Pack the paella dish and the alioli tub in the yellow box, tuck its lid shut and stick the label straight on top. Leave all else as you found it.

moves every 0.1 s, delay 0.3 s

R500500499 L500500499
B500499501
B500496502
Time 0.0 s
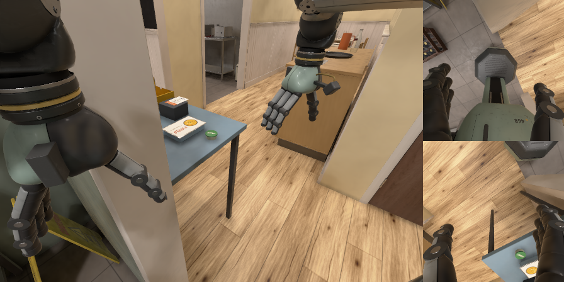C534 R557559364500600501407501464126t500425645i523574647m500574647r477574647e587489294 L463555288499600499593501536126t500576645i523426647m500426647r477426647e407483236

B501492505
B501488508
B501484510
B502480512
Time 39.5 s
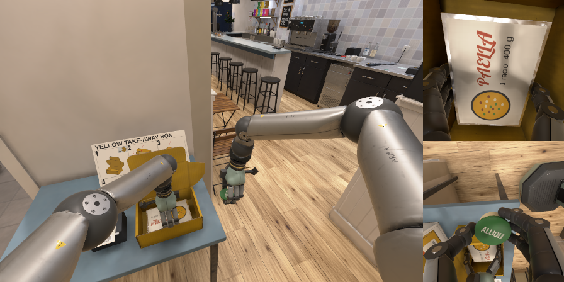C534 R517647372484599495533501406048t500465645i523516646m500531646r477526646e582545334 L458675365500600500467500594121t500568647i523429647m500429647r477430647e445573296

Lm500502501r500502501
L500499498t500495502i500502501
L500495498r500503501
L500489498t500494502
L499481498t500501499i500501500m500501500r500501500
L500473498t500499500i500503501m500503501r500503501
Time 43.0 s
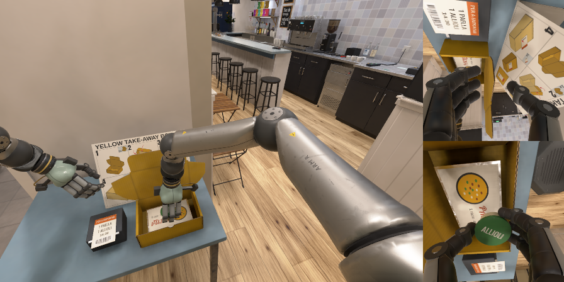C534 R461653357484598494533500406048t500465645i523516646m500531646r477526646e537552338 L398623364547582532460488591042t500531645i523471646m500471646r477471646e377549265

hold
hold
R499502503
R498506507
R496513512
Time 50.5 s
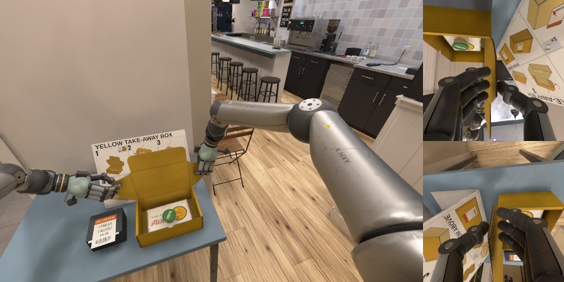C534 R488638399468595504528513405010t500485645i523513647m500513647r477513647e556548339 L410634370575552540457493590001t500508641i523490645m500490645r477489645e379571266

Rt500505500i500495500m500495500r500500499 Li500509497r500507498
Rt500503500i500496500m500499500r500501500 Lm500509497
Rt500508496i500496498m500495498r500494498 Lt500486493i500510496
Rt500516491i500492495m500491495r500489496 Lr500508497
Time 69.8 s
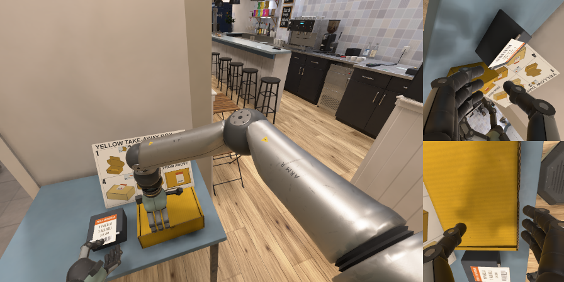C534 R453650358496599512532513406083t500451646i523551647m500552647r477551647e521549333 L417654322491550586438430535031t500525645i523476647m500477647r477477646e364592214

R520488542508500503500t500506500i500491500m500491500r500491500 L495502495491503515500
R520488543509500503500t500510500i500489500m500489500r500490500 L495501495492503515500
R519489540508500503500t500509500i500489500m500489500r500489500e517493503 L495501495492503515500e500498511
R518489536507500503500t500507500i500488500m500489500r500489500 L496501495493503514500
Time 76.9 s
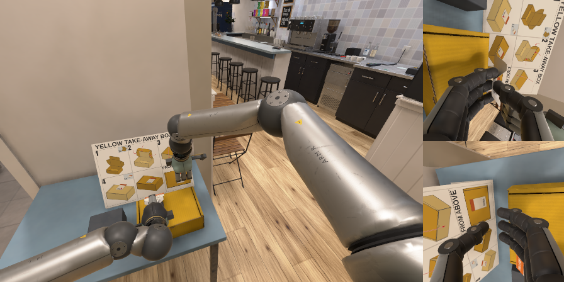C534 R469638394488593535530537412013t500484645i523514646m500515647r477515646e538542337 L456640354469549581482413546000t500507644i523498645m500494647r477497645e394597270

L511504502
hold
hold
hold
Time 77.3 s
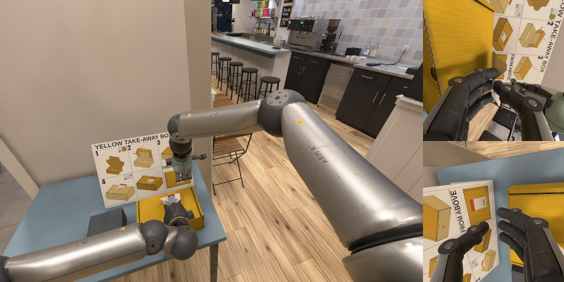C534 R469638394488593535530537412013t500484645i523514646m500515647r477515646e538542337 L466644357469546583484411544000t500507644i523498645m500494647r477497645e404595278

hold
hold
L499500498
hold
L500500499
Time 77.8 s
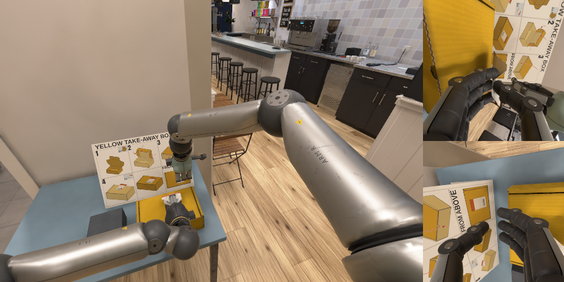C534 R469638394488593535530537412013t500484645i523514646m500515647r477515646e538542337 L466644357469547583484412544000t500507644i523498645m500494647r477497645e404595278

hold
hold
R497502497 L500501499t500496499m500508496
R494504493499499500500 L500503499
R488508489498499499500 L500506499
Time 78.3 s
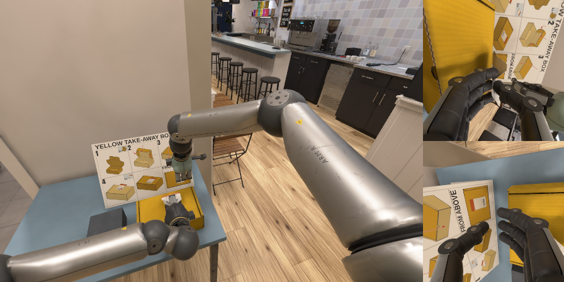C534 R469638394488593535530537412013t500484645i523514646m500515647r477515646e538542337 L466644357469547583484412544000t500507644i523498645m500494647r477497645e403595278

R484512486498499499500 L500508499
R480514483498499499500 L499510499
R481514483497500499500 L499510500
R485516485497500499500 L500510500
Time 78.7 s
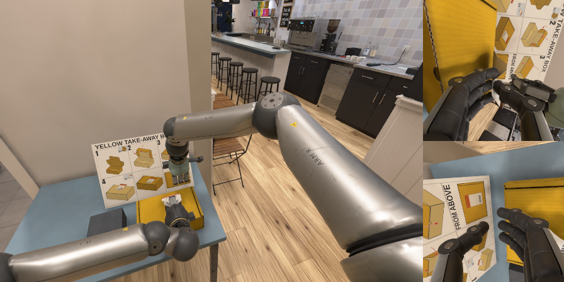C534 R464642390488594533531535412013t500484645i523514646m500515647r477515646e533545336 L466646357469547583484412544000t500507644i523498645m500494647r477497645e404595279

R490517488 L500510499
R496519491 L500510499
R500520494 L501509499
R501517496 L501506499
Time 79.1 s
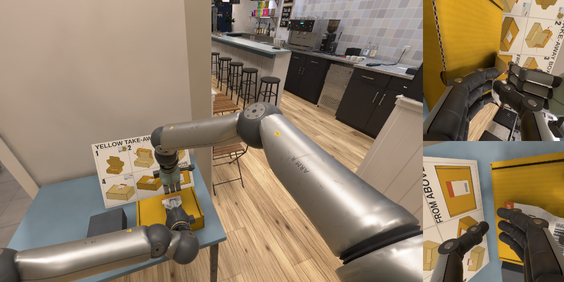C534 R457649384490595529532531411013t500484645i523514646m500515647r477515646e526550334 L466651357469547583484412544000t500507644i523498645m500494647r477497645e405593280

R500513498 L500504499
R500510499
R501508499
R501508499i500501501m500502500 Li500501500m500509496r500501500
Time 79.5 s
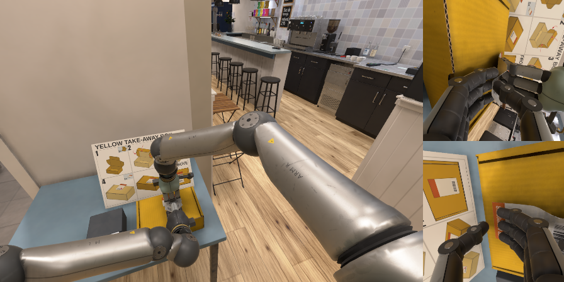C534 R457657382490595529532531411012t500484645i523514646m500513646r477514646e525554334 L466654357469547583484412544000t500507644i523498645m500493647r477497645e406593281

R501509500m500503501
hold
Ri500504502m500505502r500503502 Lt500495498
Ri500505503m500506502r500504503
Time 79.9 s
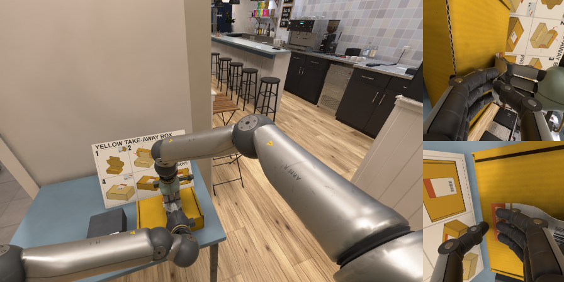C534 R457657382489595529532531411010t500484645i523512645m500511645r477512645e525555335 L466654357469547583484412544000t500508644i523498645m500494647r477497645e406593281

Rm500507503
Ri500506503r500505503 Lt500496499m500507497
R501506500i500506503m500508503r500506503 L500498499t500499500m500502499
R501505500i500506503m500508503r500506503 L500496499t500501500m500499500
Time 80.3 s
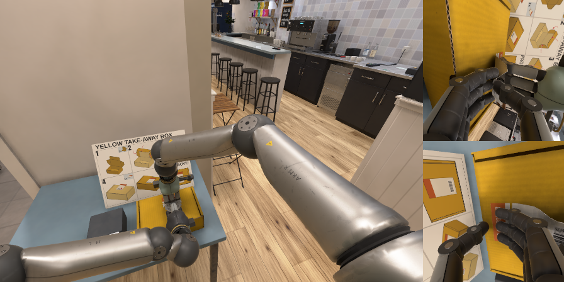C534 R457657382489595529532531411010t500484645i523512645m500511645r477512645e524555335 L466654357469547583484412544000t500508644i523499645m500494647r477498645e406593281

R501505500i500507503m500508503r500506503 L500495499i500499500r500499500
Ri500506503m500508503r500506503 L501496499t500501499i500498500m500500499r500498500
Ri500506503 L501497499t500502500m500500499
Ri500506503m500508502 L501498499t500504500i500496500m500498499r500496500
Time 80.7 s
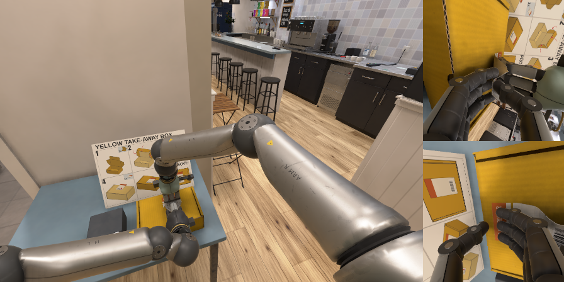C534 R457657382489595529532531411012t500484645i523513646m500513646r477514646e525555335 L466653357469547583484412544000t500508645i523499645m500491648r477498645e406593281

R502507496 Lt500507501i500491501m500495499r500492501
R503507494 Lt500510500i500487501m500491498r500488501
R503507493r500506502 Lt500512500i500486501m500488498r500487501
R504506492499499500500 Lt500508500i500490501m500490498r500490501
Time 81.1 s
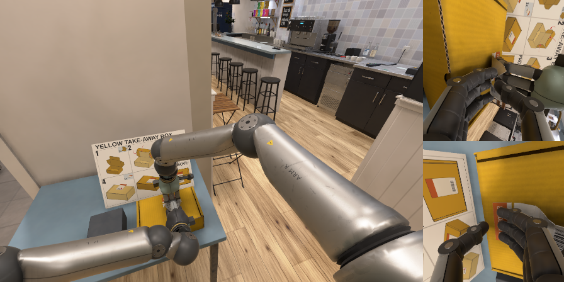C534 R457657382489595530532532411013t500484645i523513647m500514646r477513647e525555335 L466652357469547583484412544009t500513645i523492645m500486647r477491645e406593281

Ri500509502r500508502 L501499497m500493498
R503506495 L502499496i500497500m500497499
Ri500509502r500507502 L503500493
L504500491i500499500m500502500
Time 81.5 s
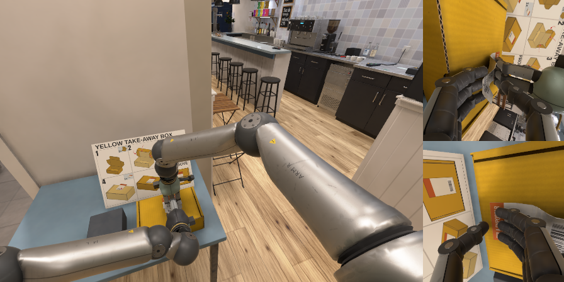C534 R457657381489595529532532411014t500484645i523513647m500515646r477514647e527554335 L466652357469547583484412544029t500522645i523481646m500475646r477480646e405593280

L505500489m500503499
L505500488m500504499
Rm500504502 L505500488m500505499
Rr500504501 L505500488m500505498
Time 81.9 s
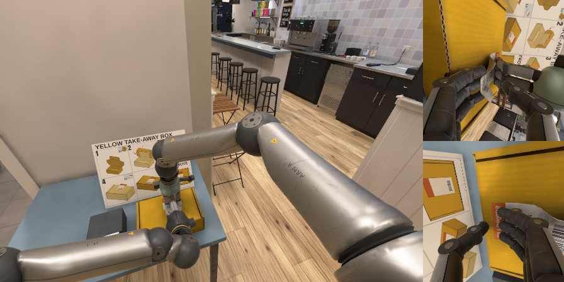C534 R457657380489595529533531411015t500484645i523516647m500516647r477516647e527554335 L467652355469546583484411543030t500522645i523479646m500474647r477480647e405594280

Ri500504502m500502502r500503501 L505500491m500505498
R501508500 Lm500505498
Ri500503502m500501502r500502501 L503500495m500505498
Ri500502501m500501501r500501500 Lm500503498
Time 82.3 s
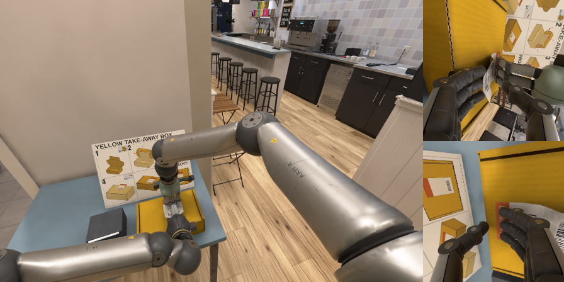C534 R457656380489595528533530411016t500484645i523517647m500517647r477517647e527554335 L468652352469546583484411543028t500522645i523479646m500477648r477480647e405594280

Rm500501501 Lm500499500
Rm500501501r500501500
Ri500503501
Rr500501501 Lm500499501
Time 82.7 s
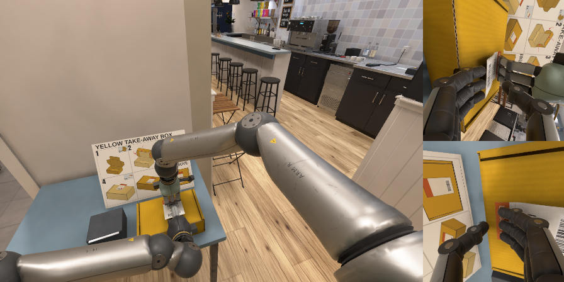C534 R457657380489595529533531411014t500484645i523516647m500516647r477516647e526554336 L468652351469547583484412544024t500522645i523479646m500480646r477480647e405595280

Rm500502501
Ri500503502r500501501 L499500498
Rr500501501 L498500492499501500500
Rr500500501 L496500485
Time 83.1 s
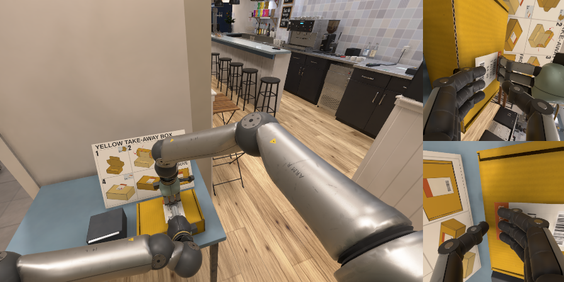C534 R457657380489595529533531411013t500484645i523515647m500515647r477515647e526554336 L468652351469547583484412544026t500522645i523479646m500479647r477480647e405595280

Ri500502502m500502501 L492500476498500499500
L490501472
L487505474498500499500
L485510480
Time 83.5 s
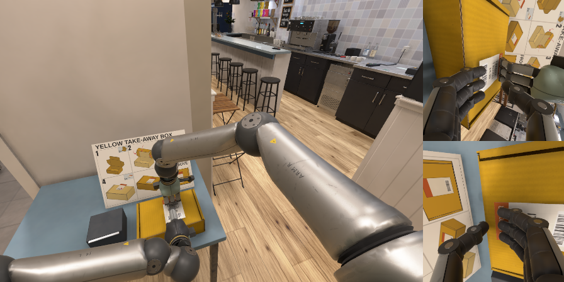C534 R457657380489595529533531411013t500484645i523515647m500514647r477514647e526554336 L466652343470549582483413546026t500522645i523479646m500479647r477480647e401597276

Rr500501500 L485517487
L484519492
L485517497
Ri500504501 L489513501
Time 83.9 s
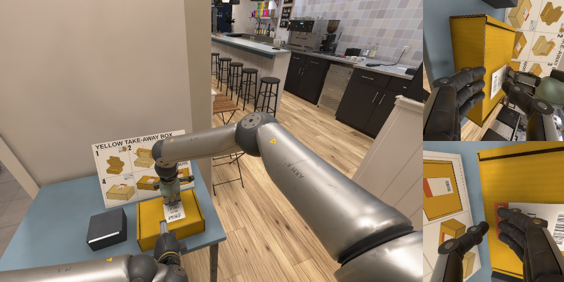C534 R457657380489595529533531411013t500484645i523514647m500514647r477514647e526554336 L459657335471550582483413547026t500522645i523479646m500479647r477480647e396594274

L493508506
R501507500 L496504509
R502506497 L498502507
R504506492r500502501 L498501504
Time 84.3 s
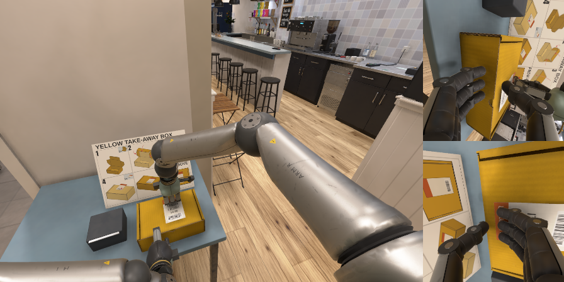C534 R457657380490595529533531411013t500484645i523514646m500514647r477514646e526554336 L455661336471550582483413547026t500522645i523479646m500479647r477480647e395589276

R505506487e504496501
R506505484m500505502e503496501
R506505484i500507503m500507502r500505502e505501502 Lr500499500
R506505484e506501502
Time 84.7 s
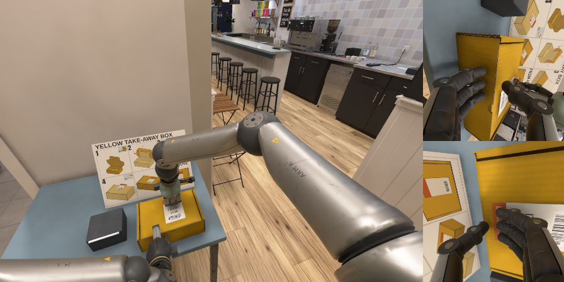C534 R458657377489595529532531411010t500484645i523512646m500511646r477512646e528553336 L455662337471550581483414547026t500522645i523479646m500479647r477479646e395589276

R506505484i500508503m500508502e506501502
R506505483r500506502e505500501
R507505483i500509503e504500501 Lr500500501e500501500
R507505483499500499500m500508503r500507502e504500501 Lm500501500
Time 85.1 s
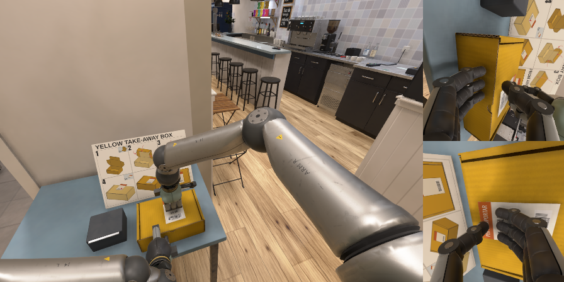C534 R460658371489595530532532411011t500484645i523512646m500513646r477512646e531552336 L455662337471550581483414547026t500522645i523479646m500478647r477478646e395589276

R506505484i500510503m500508503e503501501
R506505483i500509503r500506502
R506505483i500509503 Lr500501500
R506505484m500507502
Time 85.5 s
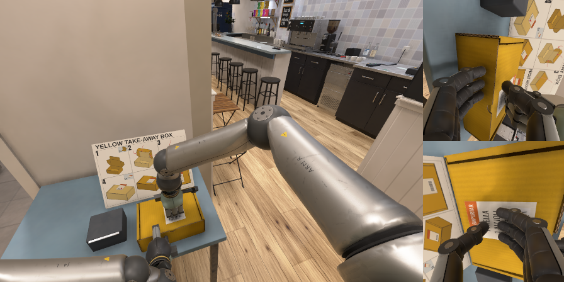C534 R462657365489595530532532411013t500484645i523514646m500514646r477514646e533550337 L455662337471550581483414547026t500522645i523479646m500478647r477478647e395589276

R507505484
R507505485 Lr500502499
R505505488
R503505491m500506502 Lm500501499
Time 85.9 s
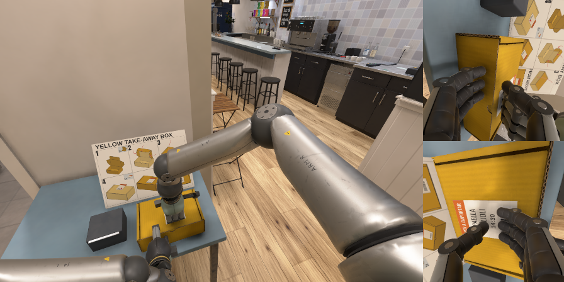C534 R464657359489595529533531411014t500484645i523514647m500515647r477515647e535550337 L455662337471550581483414547026t500522645i523479646m500479647r477478647e395589276

Lr500502500
hold
R502504497
hold
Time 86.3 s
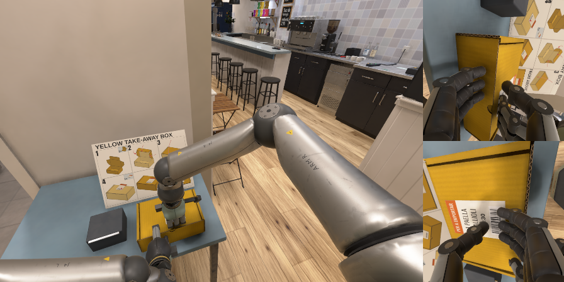C534 R465657356489595529533531411014t500484645i523514647m500515647r477515647e535550337 L455662337471550581483414547025t500522645i523479646m500479646r477478647e395589276

R502502498t500498500i500511502m500508502r500506501 L500499499t500501500i500499500m500499501r500501500
R502495498r500507501 L499497496
R502485498t500498500i500511502m500508502r500507501 L496494490t500503500i500497500m500497500r500499499
R503473499t500496500i500506500m500505500r500503500 L494489481t500503500i500497500m500497500r500497500
R510468498t500497500i500497498m500498498r500499499 L490484476i500498500e483493489
R523470497t500494500i500498498m500500498r500501499 L484483477499501500500t500505500i500496500m500496500r500495500e477486486
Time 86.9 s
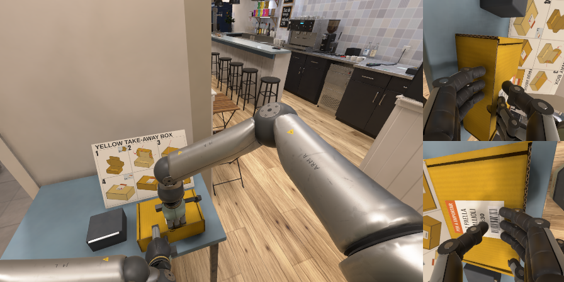C534 R466656356489595529533531411021t500482645i523523648m500521648r477520648e536548337 L454661336471550581483414547027t500523645i523478646m500478647r477479647e393588274

R534473497t500497500i500496499m500498499r500500499 L477483480497503500500t500503500i500498500m500498500r500497500
R541477498t500495500i500502500m500503500r500503500 L470484482496506499500t500505500i500495500m500495500r500495500
R539479498t500498500i500501500m500501500r500501500e540484497 L468485485496507499500t500502500i500498500m500498500r500498500
R531484497t500495500i500504500m500505500r500505500e529487496 L474488490496505499500t500505500i500495500m500495500r500495500
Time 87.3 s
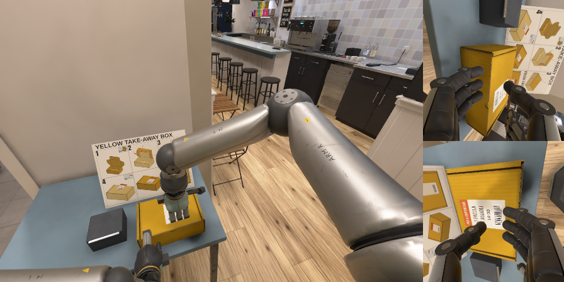C534 R473643355489595529533531411026t500478645i523523647m500522647r477522647e548539337 L448654327472551581483414549034t500527645i523475647m500475647r477475647e383583268

R523489498t500493500i500507500m500507500r500507500e522491496 L481492493496504499500t500506500i500494500m500494500r500494500
R520491498t500492500i500508500m500508500r500508500 L482494493497504500500e506449509
R519490498t500500499i500500499m500499500r500499500 L482494493497503500500t500501500i500499500m500499500r500499500e508450504
R516492498t500499500i500500499m500500499r500501500 L486496494496502499500t500503500i500498500m500498500r500498500e486480480
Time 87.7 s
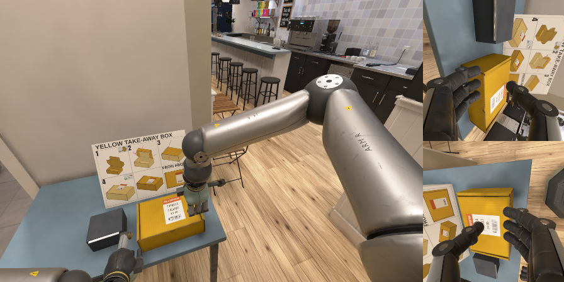C534 R488634355489595529533531411036t500473645i523526647m500526647r477526647e562534336 L435648321481557580487418555045t500532645i523469647m500469647r477469647e377560266

R511495498t500496500i500503500m500503500r500504500e506498498 L488497494498502499500t500505500i500496500m500496500r500496500e466516457
R507496498t500493500i500506500m500507500r500507500 L485496495499502500500e469520456
R507495498 L486494496500502501500e481508470
R509496499m500503500 L492494498500503500500
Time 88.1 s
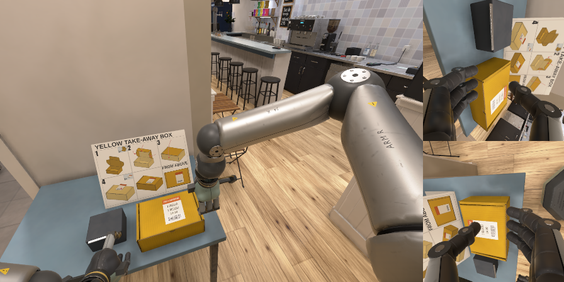C534 R494631354489595529533531411040t500470645i523528646m500528647r477528647e568532334 L429646319484561578489420560050t500535645i523467647m500467647r477467647e371551259

R510497500 L492496497499502500500
R509496499 L490496496498502500500
R508495499 L490496495498502500500
R509495499t500499500i500501500m500501500r500501500 L483493493498504499500t500503500i500496500m500496500r500496500e485501458
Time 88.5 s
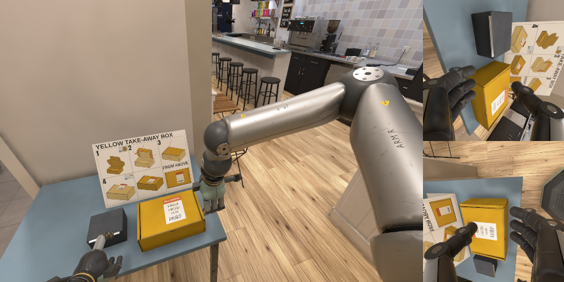C534 R498629354489595529533531411052t500464645i523534646m500534647r477534647e573531333 L425644317487561578491421561057t500538645i523464647m500464647r477464647e365552248

R510495498 L471489489496506499500t500501500i500499500m500499500r500499500e478507426
R508496497i500501500 L466486486495507498500t500503500i500497500m500497500r500497500e483508418
Rm500501500 L469487486495506498500t500501500i500499500m500499500r500499500e491510432
L478491491496505499500t500504500i500496500m500496500r500496500e497510454
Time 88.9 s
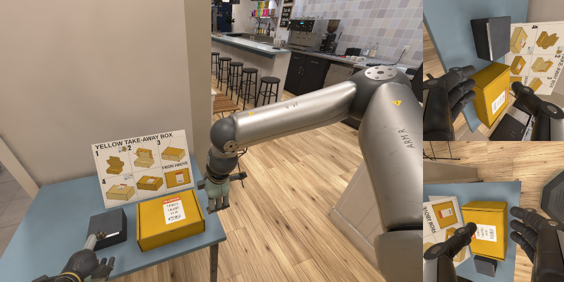C534 R502627354489595529533531411053t500464645i523534646m500534647r477535647e578530331 L418641315491564576494423564060t500539645i523462647m500462647r477462647e359552228

L486495495497503500500t500504500i500496500m500496500r500496500e501507473
L493498497e500504488
L498499498
hold
